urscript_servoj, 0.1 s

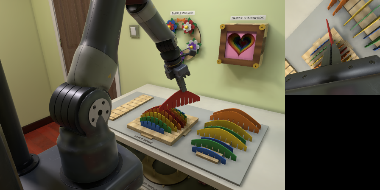R joints -7 34 93 -19 35 45, 565 16 192, 34 -15 -93, -41 -91 0, 2. Torso joints 575. Base. Camera -180 -404 518, 69 61 -38, 64 -76 -5
servoj([-0.1149, 0.6017, 1.6200, -0.3375, 0.6095, 0.7854])
rq_move(250)
set_torso([0.575])
set_base([0.000, 0.000, 0.0000])

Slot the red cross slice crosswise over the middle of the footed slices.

servoj([-0.1532, 0.5621, 1.6683, -0.2658, 0.5725, 0.6197])
rq_move(254)
